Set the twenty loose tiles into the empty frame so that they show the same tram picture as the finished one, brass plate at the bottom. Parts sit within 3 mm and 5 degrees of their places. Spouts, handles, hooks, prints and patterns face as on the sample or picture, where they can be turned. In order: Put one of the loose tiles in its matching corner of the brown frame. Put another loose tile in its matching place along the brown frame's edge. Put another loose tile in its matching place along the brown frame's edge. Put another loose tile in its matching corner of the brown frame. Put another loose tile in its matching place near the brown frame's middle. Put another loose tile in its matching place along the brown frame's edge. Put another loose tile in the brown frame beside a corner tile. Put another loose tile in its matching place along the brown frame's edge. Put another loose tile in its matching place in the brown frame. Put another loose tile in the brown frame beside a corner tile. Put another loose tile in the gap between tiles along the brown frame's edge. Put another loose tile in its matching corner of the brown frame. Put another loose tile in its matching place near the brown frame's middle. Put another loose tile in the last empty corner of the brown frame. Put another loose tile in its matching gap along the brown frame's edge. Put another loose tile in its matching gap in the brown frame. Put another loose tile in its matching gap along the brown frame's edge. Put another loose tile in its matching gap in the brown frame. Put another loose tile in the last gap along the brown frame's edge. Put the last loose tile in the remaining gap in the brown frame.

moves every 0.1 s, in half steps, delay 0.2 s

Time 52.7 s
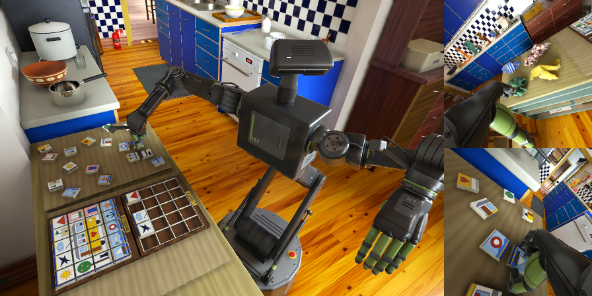C539 R408703500500600500462500592028t516517607i516577608m506543574r490540566l479539559e455634540 L587628328501600501569499573096t515512623i521394624m504394625r487393622l472396602e663615376

Rt500509499i501491497m500500497r500500497l501500497
Rt501510498i502489497m500500497
Rt501512496i502487495m500500497r500500497l501501497
Ri502488496m500500497r500500497
Rm500500497l500500498
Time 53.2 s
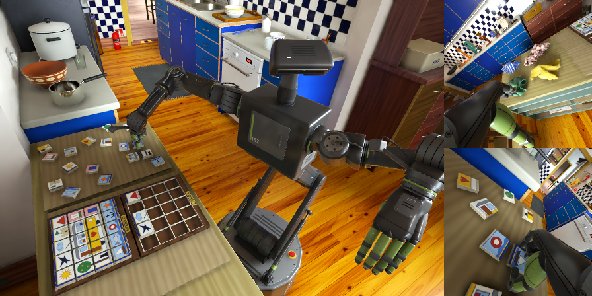C539 R408703500500600500462500592026t516519607i516576608m506544570r491540562l479539556e455634540 L587628328501600501569499573096t515512623i521394624m504394625r487393622l472396602e663615376

Rm500500497r499500497l500500498
R500496500
R500488500m500500497r500501497l500501498
R500478497500498500500
R501466488500490500500
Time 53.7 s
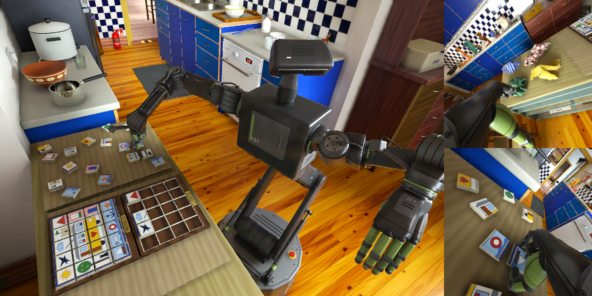C539 R408702500500600500462500592026t516519607i516576608m506544566r490540558l479540553e455634540 L587628328501600501569499573096t515512623i521394624m504394625r487393622l472396602e663615376

R505460479500480500500m500501498r499501499l500501499
R508462469500472500500
R508470462500464500500
R508480459500460500500r500502499
R510488460500460500500
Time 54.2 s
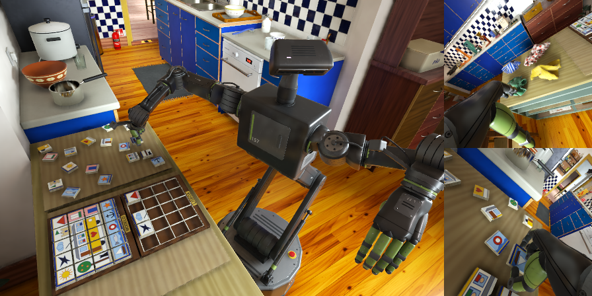C539 R409693494500600500444500583026t516519607i516576608m506545563r490541556l478542551e456633541 L587628328501600501569499573096t515512623i521394624m504394625r487393622l472396602e663615376

R511494458500462500500
R511496458498462499500
R511498458498460499500
R512498460500460500500
R515500459500462500500
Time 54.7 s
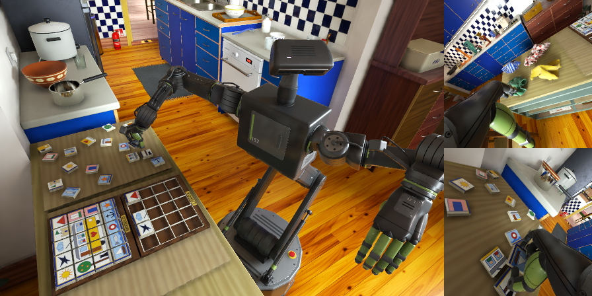C539 R412691483500600500418500557026t516519607i516576608m506545563r490543556l478542551e456633541 L587629328501600501569499573096t515512623i521394624m504394625r487393622l472396602e663615376

R514500458500462500500
R514498458497460500500
R514498458497460500500
R515498459500462500500
R516498457500462500500
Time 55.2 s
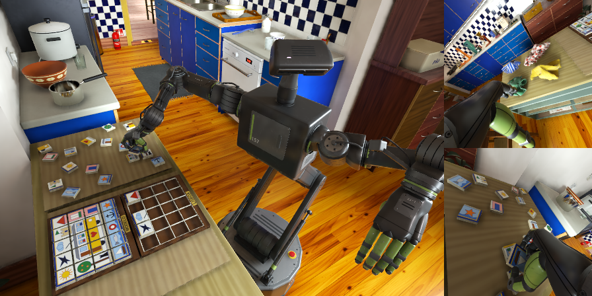C539 R416691472500600500403500524026t516519607i516576608m506545563r490543556l478542551e456633541 L587629328501600501569499573096t515512623i521394624m504394625r487393622l472396602e663615376

R518500459500460500500
R518500459498460499500
R519498457498460499500
R519498457500462500500
R522500457500462500500
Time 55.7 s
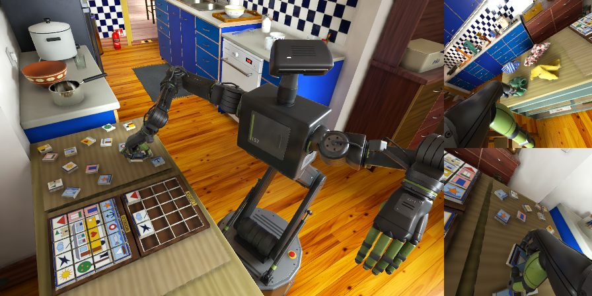C539 R421691460500600500401500487026t516519607i516576608m506545563r490543556l478542551e455633540 L587629328501600501569499573096t515512623i521394624m504394625r487393622l472396602e663615376

R522500457498462499500
R522498457497460500500
R524498458499460502500e493490490
R526498457500460500500e492486484
R526498455500462500500
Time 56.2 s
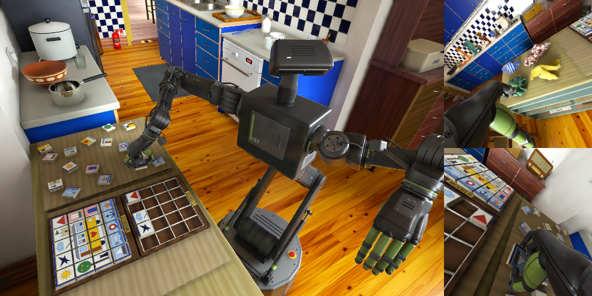C539 R427691449500600500412500453026t516519607i516576608m506545563r490543556l478542551e453632537 L587629328501600501569499573096t515512623i521394624m504394625r487393622l472396602e664615376

R526500455498462499500
R529500454498462499500
R530498455498462499500
R533498455500460500500
R535498456500460500500e487484468
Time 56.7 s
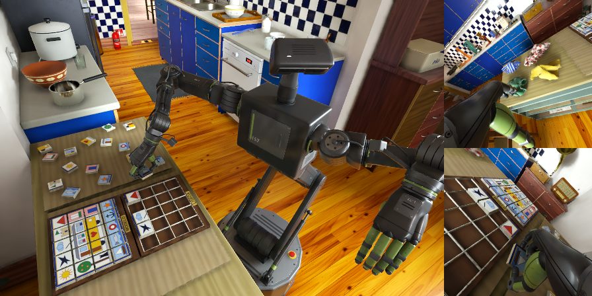C539 R435691436500600500434500425026t516519607i516576608m506545563r490543556l478542551e449629531 L587629328501600501569499573096t515512623i521394624m504394625r487393622l472396602e664614377

R536498455500462500500
R537496453498462499500
R540498452498460499500
R542500454500460500500
R544498453500462500500
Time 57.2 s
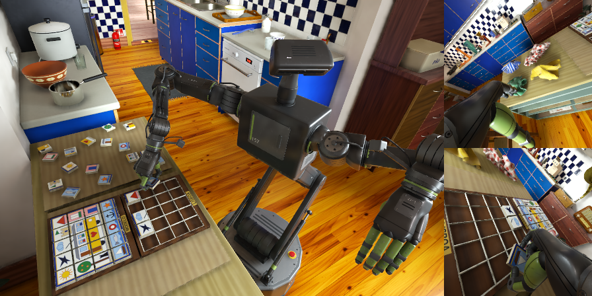C539 R445691424500600500466500406026t516519607i516576608m506545563r490543556l478542551e445626522 L587629328501600501569499573096t515512623i521394624m504394625r487393622l472396602e663615376

R548498451498462499500
R551498451498460499500e488482446
R554498450500460500500e489480437
R557498450500462500500e490486436
R562498449498462499500e494490431
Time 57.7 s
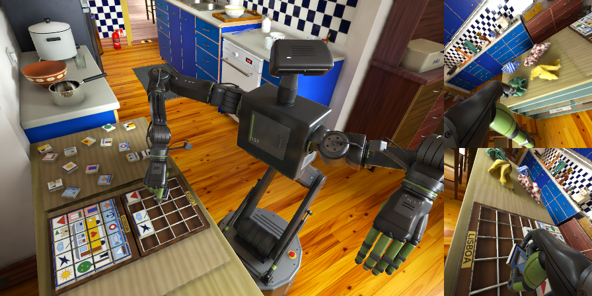C539 R458691411500600501502501400026t516519607i516576608m506545563r490543556l478542551e441621506 L587629328501600501569499573096t515512623i521394624m504394625r487393622l472396602e663615376

R568498448498462499500
R574500447500460500500
R576504447500462500500
R572512453498468499500
R561516465498476499500e510508433
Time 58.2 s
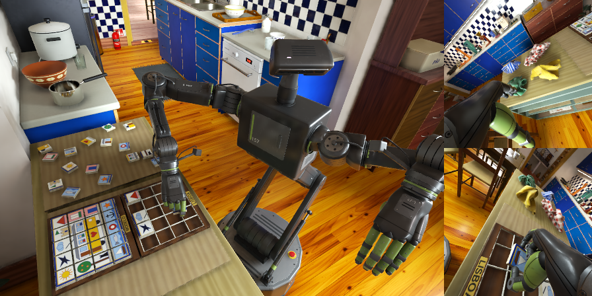C539 R477692396500600501537501407026t516519607i516576608m506545563r490543556l478542551e440621485 L587629328501600501569499573096t515512623i521394624m504394625r487393622l472396602e664615376

R538516478497484500500
R519514491498492499500
R506508499
R502502501500500500500
hold
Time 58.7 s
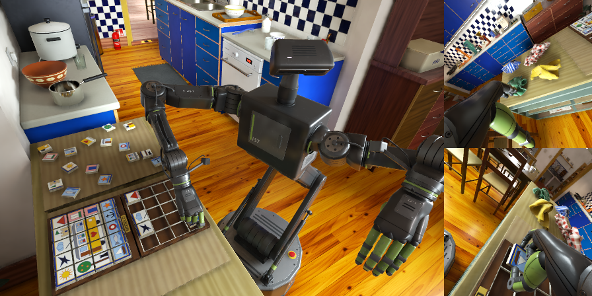C539 R487696390500600500549500413026t516519607i516576608m506545563r490543556l478542551e441623475 L587629328501600501569499573096t515512623i521394624m504394625r487393622l472396602e664615376

hold
hold
hold
R498498503
R498496506
hold
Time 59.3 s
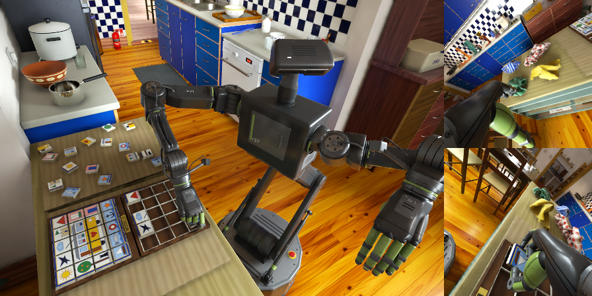C539 R487696390500600500549500413026t516519607i516576608m506545563r490543556l478542551e442623475 L587629328501600501569499573096t515512623i521394624m504394625r487393622l472396602e664615376

hold
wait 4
R497506500
R498512499499500502500
R500514500
R499512502
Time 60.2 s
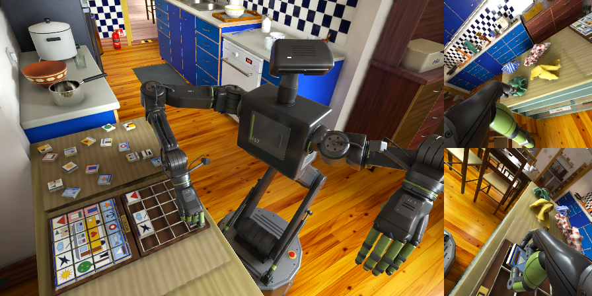C539 R486697391500600500549500413026t516519607i516576608m506545563r490543556l478542551e441623475 L587629328501600501569499573096t515512623i521394624m504394625r487393622l472396602e664615376

R499512502
R499512502t500509498i501491498
Rt500503499i500497499
Rt500499500i500501500
Rt500497502i500503501
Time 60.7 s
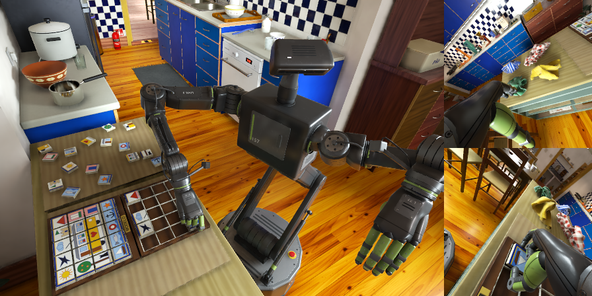C539 R486701390499600500549500413027t516518607i516576608m506545563r490543556l478542551e441625474 L587629328501600501569499573096t515512623i521394624m504394625r487393622l472396602e664615376

Rt499497502i499503502
hold
Rt499498501
Ri500502501
hold
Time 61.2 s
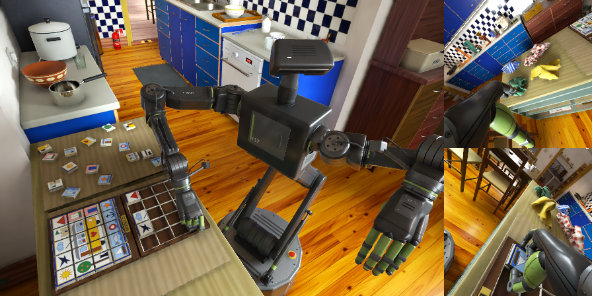C539 R486700390499600499549500413031t515515609i516579609m506545563r490543556l478542551e441625474 L587629328500600501569499573096t515512623i521394624m504394625r487393622l472396602e664615376

R499500504i500502501
R499498504
Ri500502501
hold
hold
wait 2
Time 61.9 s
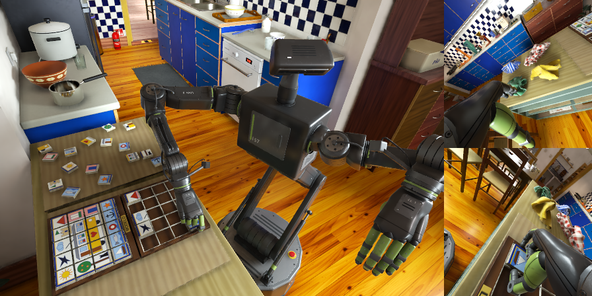C539 R486700391499600500549500413033t515514609i516581610m506545563r490543556l478542551e441625475 L587629328501600501569499573096t515512623i521394624m504394625r487393622l472396602e664615376

R499490502
R498480503i500500501
R485468517i500499500m500499503r500499502l500499501
R469464535m500500506r500497503l500499504e492484551
R451468556i500499499m500499507r500498506l500499503e491492573
R438476571m500500506r500499504l501499505e491502593
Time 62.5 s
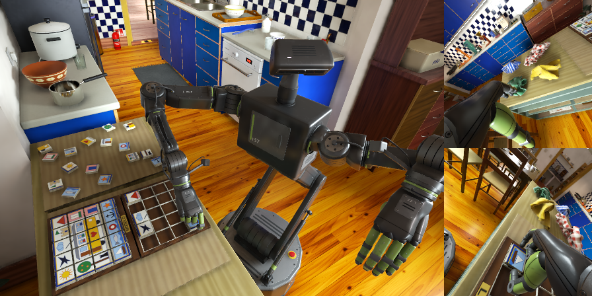C539 R484696393499600500549500413033t515514609i516581610m506544565r490542557l478541552e441622481 L587629328501600501569499573096t515512623i521394624m504394625r487393622l472396602e663615376

R430484578m500500505l501499504e496510599
R429494579r500500502l501499504e502514601
R431498581501498498500m500500502r500500502l500500502
R429498579r500500502l500500502
R429500579r500500502
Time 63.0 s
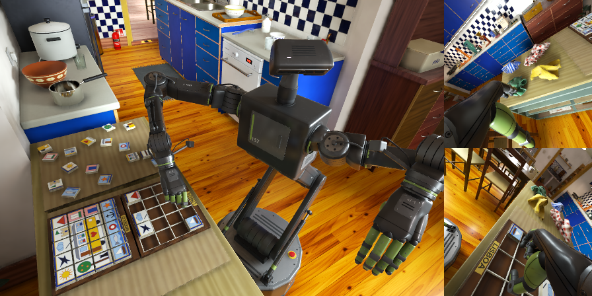C539 R467691412499600499549500413033t515514609i516580610m506544573r490540563l479539558e441625507 L587629328500600501569499573096t515512623i521394624m504394625r487393622l472396602e663615376

R429500579r500500502
R429500579r500500502
R429498577
R430500578e527506555
R429500579e524504545
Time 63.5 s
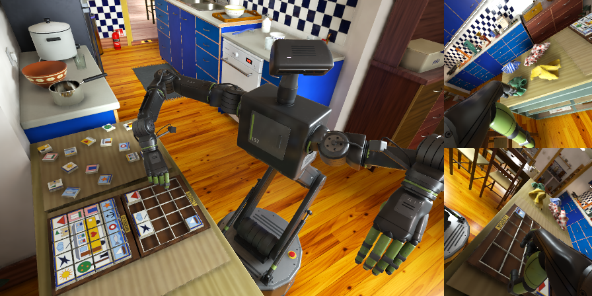C539 R448691433500600500550500413032t515514609i516580610m506544574r490540566l478539560e447631527 L587629328500600501569499573096t515512623i521394624m504394625r487393622l472396602e663615376

R427500578500498500500
R429500577
R429500577
R430504578
R430510578
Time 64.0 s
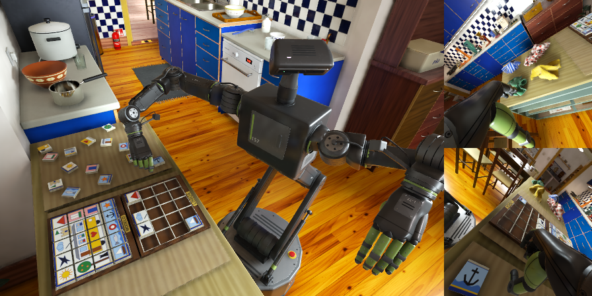C539 R430691454500600499550499414032t515514609i516580610m506544574r490540566l478539560e453633538 L587629328501600501569499573096t515512623i521394624m504394625r487393622l472396602e664615376

R433516575
R442520562
R456522547
R473522527
R487518515
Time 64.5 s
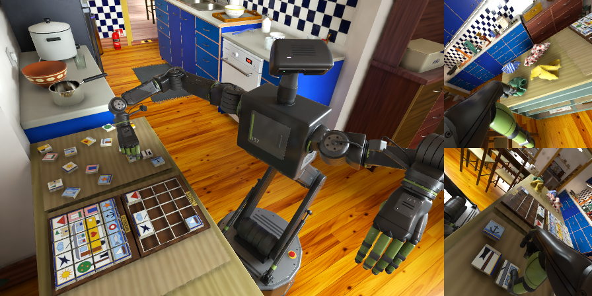C539 R413695473500600499550499414032t515514609i516580610m506544574r490540566l478539560e454634538 L587628329501600501569499573096t515512623i521394624m504394625r487393622l472396602e664615376

R495510504
hold
hold
hold
hold
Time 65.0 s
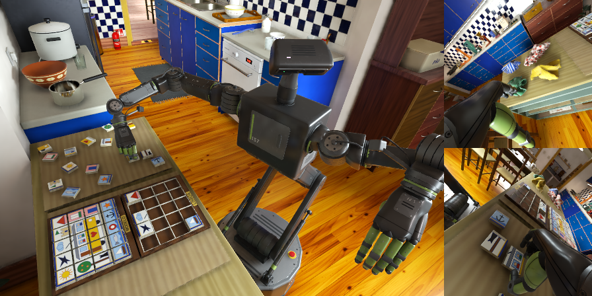C539 R410699476500600500550500414032t515514609i516580610m506544574r490540566l478539560e453634538 L587628328501600501569499573096t515512623i521394624m504394625r487393622l472396602e664615376

hold
R502498497
hold
hold
hold
hold
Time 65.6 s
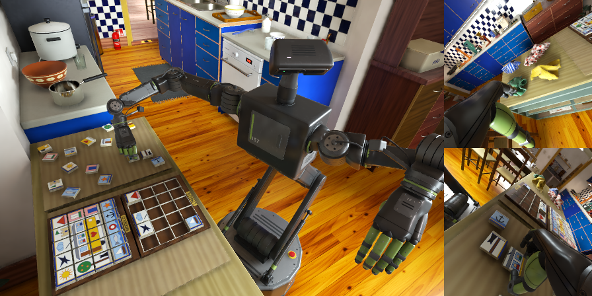C539 R410698476500600500550500414032t515514609i516580610m506544574r490540566l478539560e453634538 L587628328501600501569499573096t515512623i521394624m504394625r487393622l472396602e664615376

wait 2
R500506503
R500512503
R500514503
R500512500
R500512500
R501510498
hold
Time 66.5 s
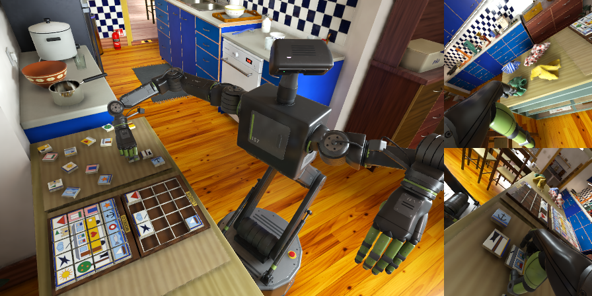C539 R410702476500600500550500414032t515514609i516580610m506544574r490540566l478539560e453634537 L587628328501600501569499573096t515512623i521394624m504394625r487393622l472396602e664615376

hold
R500500500t501504497i501495498
Rt501505497
Rt501504498
Rt500500501i499500500
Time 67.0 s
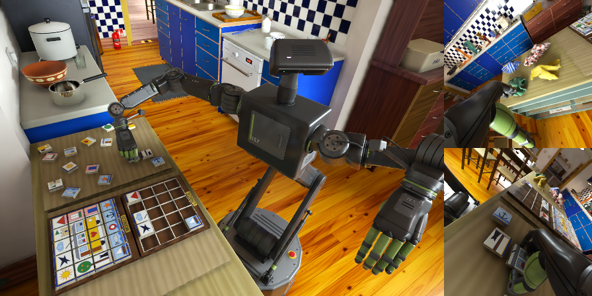C539 R410703476500600500550500414028t516517607i516577608m506544574r490540566l478539560e453635537 L587628328501600501569499573096t515512623i521394624m504394625r487393622l472396602e664615376

Rt500504500i500495499m500500498r500500498l501500498
Rt500509499i501491498m500500497r500500497
Rt501511498i502490497m500500497l501500497
Rt501513496i502488496m500500497r500500497
Rm500500497r500500497l501500497
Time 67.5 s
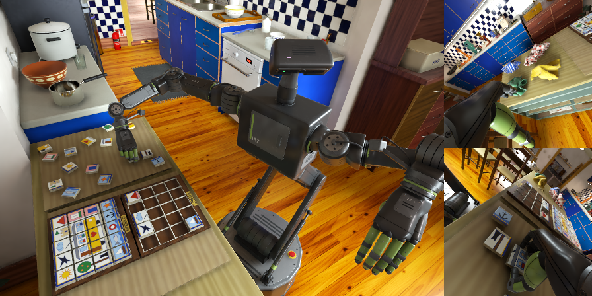C539 R410703476500600500550500414026t516518608i516576608m506544571r490540563l479539557e453635537 L587628328501600501569499573096t515512623i521394624m504394625r487393622l472396602e664615376

Rm500500497r500500497
Rm500500497r500500497l500500498
R500496500m500500497r500500497l500500498
R501488498
R500476497m500500497r500501498l500501498
R495462486500508500500
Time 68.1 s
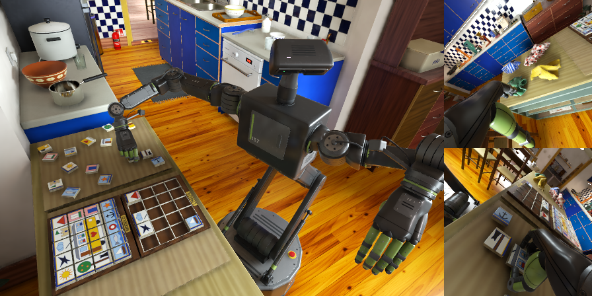C539 R410703476500600500550500414026t516519607i516576608m506544566r490540559l479539554e453634537 L587628328501600501569499573096t515512623i521394624m504394625r487393622l472396602e664615376

R491454476500518500500
R486458462500528500500m500501499r499501499l500501499
R483468453500536500500
R485482447500540500500
R486492448500540500500r500501499l500501499
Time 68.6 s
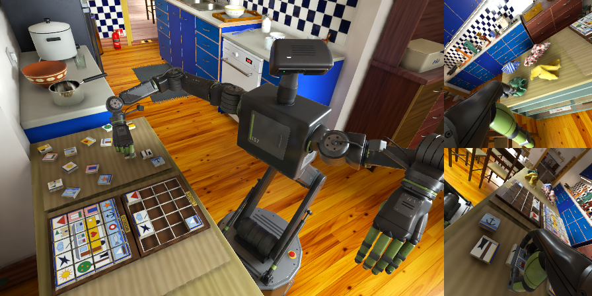C539 R408693470500600500536500407026t516519607i516576608m506544563r490541557l478541552e453633537 L587628329501600501569499573096t515512623i521394624m504394625r487393622l472396602e664615376

R488498452500540500500e496492492 Le498500499
R490498453500540500500
R490498453500540500500
R494500454500540500500
R496498455500540500500
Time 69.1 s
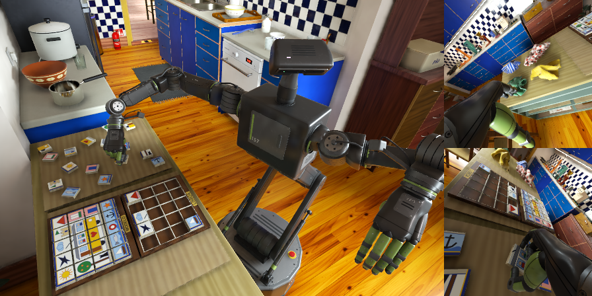C539 R404692457500600500500500400027t516519607i516576608m506545563r490542556l478542551e451632535 L587629328501600501569499573096t515512623i521394624m504394625r487393622l472396602e663615376

R496498455500540500500
R498498456500540500500
R502498457500540500500
R502498460499540502500
R504498461499540502500e487488473
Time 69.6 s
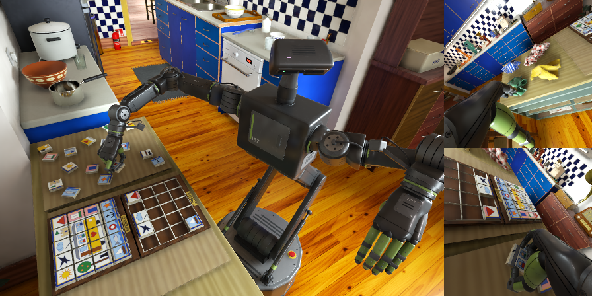C539 R403692445500600500464500407027t516519607i516576608m506545563r490542556l478542551e449631531 L587629328501600501569499573096t515512623i521394624m504394625r487393622l472396602e664615376

R504498461500542500500e485484467
R507498460500542500500e485484464
R510500463500540500500
R512498464500540500500
R512498464500540500500
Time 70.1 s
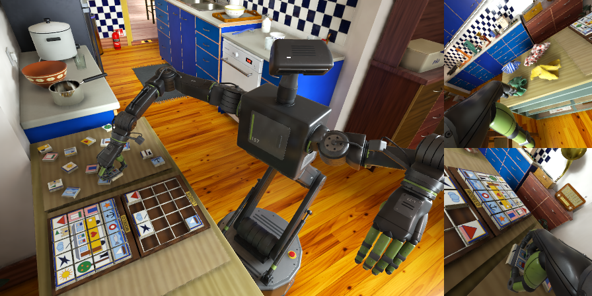C539 R405692434500600500433500426027t516519607i516576608m506545563r490542556l478542551e445627523 L587629328501600501569499573096t515512623i521394624m504394625r487393622l472396602e663615376

R513498465500540500500
R517500467500542500500
R519498467500542500500
R521498468500540500500
R523498469500540500500
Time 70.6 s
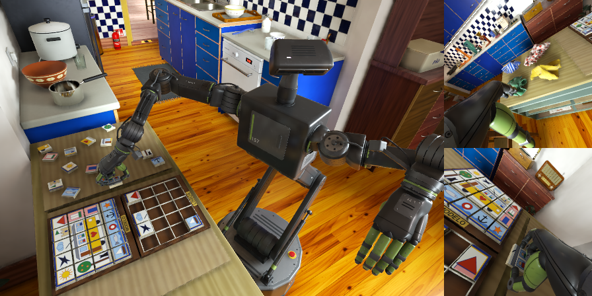C539 R408692425500600500411500455027t516519607i516576608m506545563r490542556l478542551e441625509 L587629328501600501569499573096t515512623i521394624m504394625r487393622l472396602e663615376

R524498471500540500500e494486434
R526498472500540500500
R527498473500540500500
R529498474500540500500
R531498475500540500500
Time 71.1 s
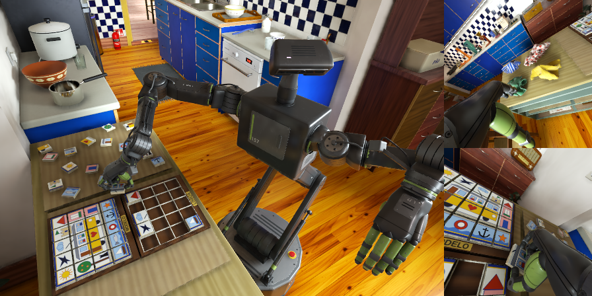C539 R415692417500600500400500491027t516519607i516576608m506545563r490542556l478542551e440623493 L587629328501600501569499573096t515512623i521394624m504394625r487393622l472396602e663615376

R533498475500538500500
R535498476500538500500
R537498477500540500500
R537498480501540498500e515500436
R540498480500540500500e517500440
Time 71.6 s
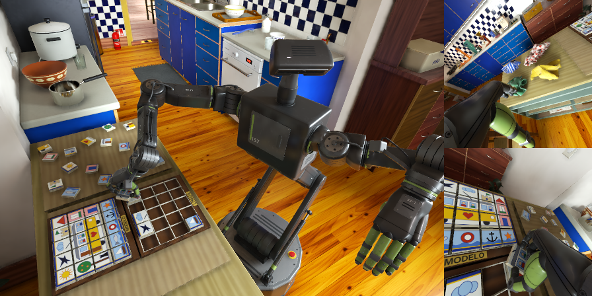C539 R423692410500600500404500527027t516519607i516576608m506545563r490542556l478542551e441624476 L587629328501600501569499573096t515512623i521394624m504394625r487393622l472396602e663615376

R541498481500540500500e518504441
R543500482500538500500e518510449
R545498483500538500500e523496445
R546500484500540500500e529480444
R549502484500540500500e533472445
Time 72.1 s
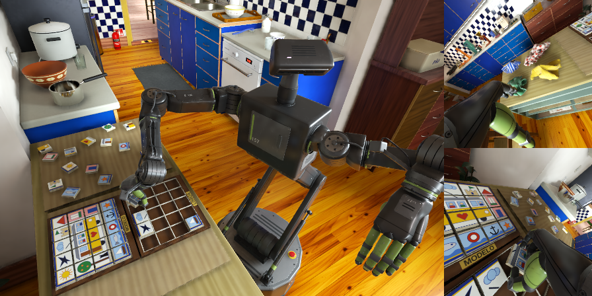C539 R434692404500600500420500560027t516519607i516576608m506545563r490542556l478542551e446624461 L587629328501600501569499573096t515512623i521394624m504394625r487393622l472396602e663615376

R549506487500538500500e532480449
R543508489500532500500e526492462
R535512493498526499500e521498468
R524514495498518499500e517500477 Le502496504
R514510498500510500500e512500484
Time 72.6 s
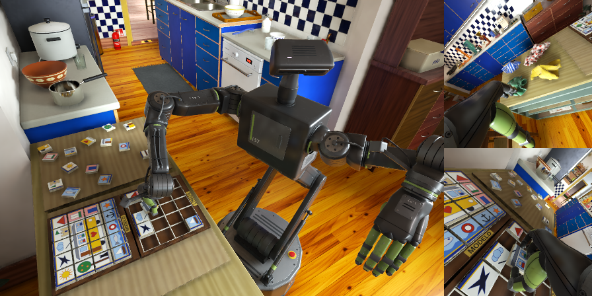C539 R447694400499600500444499583027t516519607i516576608m506545563r490542556l478542551e453620449 L587629328501600501569499573096t515512623i521394624m504394625r487393622l472396602e663615376

R506504502501504498500e506500492
hold
R499498502498500499500
hold
hold
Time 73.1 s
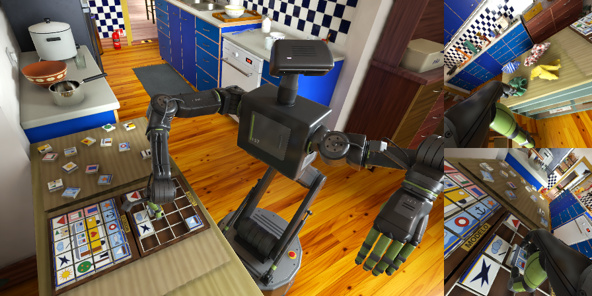C539 R450696399500600501450500587027t516519607i516576608m506545563r490542556l478542551e455620447 L587629328501600501569499573096t515512623i521394624m504394625r487393622l472396602e664614376

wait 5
R498498506
hold
R499498504
hold
hold
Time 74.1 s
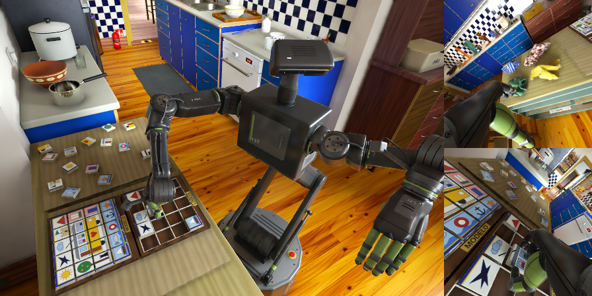C539 R449696399500600500450500587027t516519607i516576608m506545563r490542556l478542551e454620447 L587629328501600501569499573096t515512623i521394624m504394625r487393622l472396602e664615376

R500504503
R500510503
R500514503
R499512502
R499512502
R500510503t500509498i501490497r500501500
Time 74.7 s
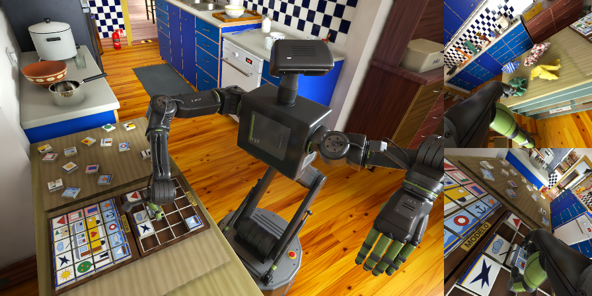C539 R449699399500600500450500587027t516519607i516576608m506545563r490542556l478542551e454622447 L587629328501600501569499573096t515512623i521394624m504394625r487393622l472396602e664615376

Rt500503499i501497499
Rt500499500i500501500r500499500
Rt500497501i500503500r500499500
Rt499496503i499503502
Rt499497502
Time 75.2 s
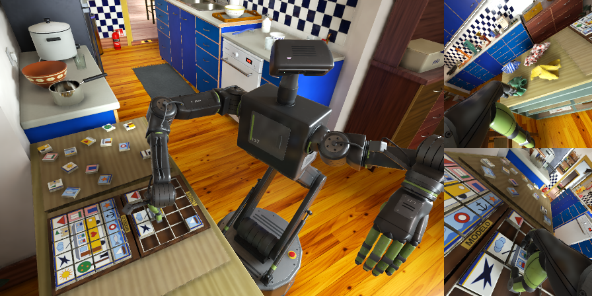C539 R449701399500600500450500587029t516517607i516577608m506545563r490542556l478542551e454623446 L587629328501600501569499573096t515512623i521394624m504394625r487393622l472396602e664615376

Rm500499502r500500502l500499501
Rm500499506r500499504l500498504
R499496502t500500499m500498507r500497504l501497504
Rm500499507r500499506l501499505
Rm500500505
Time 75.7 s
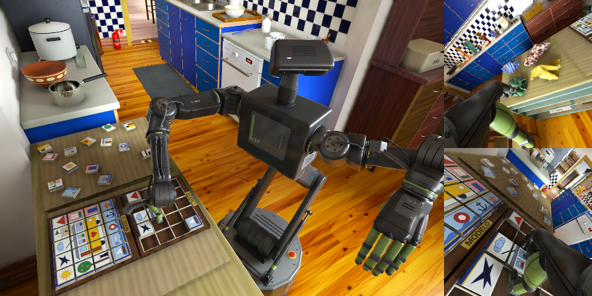C539 R449700399500600500450500587033t515514609i516580610m506544567r490541559l478540553e454623447 L587629328501600501569499573096t515512623i521394624m504394625r487393622l472396602e664615376

Rm500501504l500500503
Rr500500502
R500498503r500500502l500500502
R500490503r500500502
R498480506500498500500l501500501
